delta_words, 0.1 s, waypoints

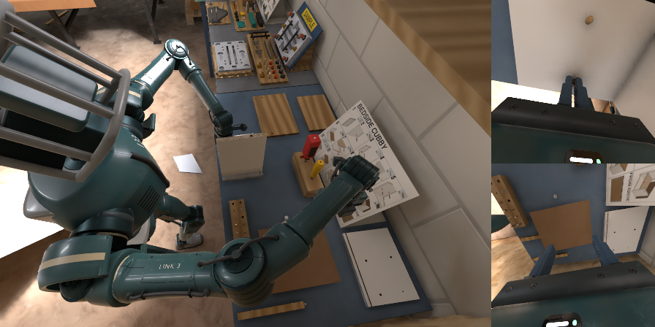R 239 618 226, 0 100 -4, 98 1 20, 70. L -79 857 604, 1 100 0, 15 0 -99, 6. Base. Camera 1712, 1 85 53, 100 -1 0

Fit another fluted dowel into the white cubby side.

R right 1 down 1 tipaway 0 L left 1 down 8 ccw 1 close 6 B500500500
